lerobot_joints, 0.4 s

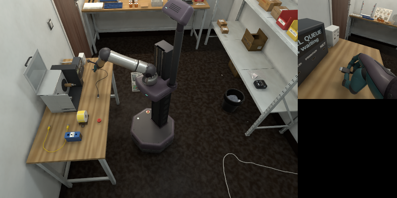R joints 44 67 -34 84 -20 -2 106, 284 -618 851, 36 -26 -89, -58 -81 0, 5, tips 18 33 106, 18 60 108, 7 45 63, -10 43 56, -22 42 51. Torso joints 734. Base. Camera 745 831 2115, -40 -49 -77, -77 63 0
{"j1.pos": 44.1, "j2.pos": 67.2, "j3.pos": -33.6, "j4.pos": 84.1, "j5.pos": -19.8, "j6.pos": -1.6, "j7.pos": 105.8, "grip.pos": 5, "thumb_x.pos": 17.8, "thumb_y.pos": 32.7, "thumb_z.pos": 106.0, "index_x.pos": 18.3, "index_y.pos": 59.7, "index_z.pos": 108.3, "middle_x.pos": 6.7, "middle_y.pos": 44.6, "middle_z.pos": 62.6, "ring_x.pos": -10.0, "ring_y.pos": 42.6, "ring_z.pos": 56.0, "little_x.pos": -21.9, "little_y.pos": 42.0, "little_z.pos": 50.6, "t1.pos": 733.6, "forward.pos": 0.0, "left.pos": 0.0, "turn_left.pos": 0.0}

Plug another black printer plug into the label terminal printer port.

{"j1.pos": 43.3, "j2.pos": 67.7, "j3.pos": -35.0, "j4.pos": 85.1, "j5.pos": -18.8, "j6.pos": -5.1, "j7.pos": 106.5, "grip.pos": 0, "thumb_x.pos": 17.5, "thumb_y.pos": 35.0, "thumb_z.pos": 104.3, "index_x.pos": 19.3, "index_y.pos": 53.5, "index_z.pos": 105.6, "middle_x.pos": 6.7, "middle_y.pos": 44.6, "middle_z.pos": 62.5, "ring_x.pos": -10.1, "ring_y.pos": 43.0, "ring_z.pos": 55.9, "little_x.pos": -21.4, "little_y.pos": 41.6, "little_z.pos": 50.7, "t1.pos": 733.6, "forward.pos": 0.0, "left.pos": 0.0, "turn_left.pos": 0.0}
